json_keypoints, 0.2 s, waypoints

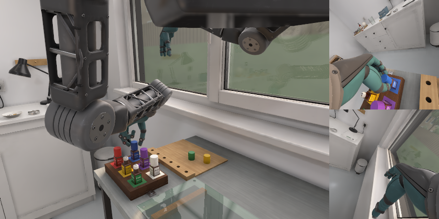R 672 -45 420, 0 0 -100, 100 1 0, 96, tips 15 -12 123, 21 106 124, 4 106 125, -13 107 122. L 428 158 99, -1 0 -100, -42 -91 0, 26, tips 16 -26 125, 24 -67 125, 6 -68 125, -10 -40 66. Camera -325 234 432, 93 -25 -27, -26 -96 -3
{"right": {"points": [672.1, -44.6, 540.5, 613.7, -45.1, 420.6, 729.7, -44.2, 420.3], "thumb": [15.0, -12.0, 123.1], "index": [21.1, 105.7, 124.2], "middle": [4.0, 106.3, 125.3], "ring": [-12.5, 106.7, 121.6]}, "left": {"points": [428.8, 158.2, 219.1, 418.7, 137.5, 99.2, 437.7, 179.1, 99.1], "thumb": [15.6, -26.5, 124.5], "index": [23.9, -66.7, 125.4], "middle": [5.9, -67.8, 125.0], "ring": [-9.9, -40.5, 65.7]}}

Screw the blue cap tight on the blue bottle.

{"right": {"points": [672.1, -44.5, 540.5, 613.7, -44.9, 420.7, 729.7, -44.2, 420.3]}, "left": {"points": [428.7, 159.2, 219.1, 419.9, 141.9, 99.2, 436.2, 176.7, 99.1], "thumb": [14.6, -31.5, 124.5], "index": [23.8, -62.7, 125.4], "middle": [6.0, -63.8, 125.0], "ring": [-9.9, -40.4, 65.8]}}
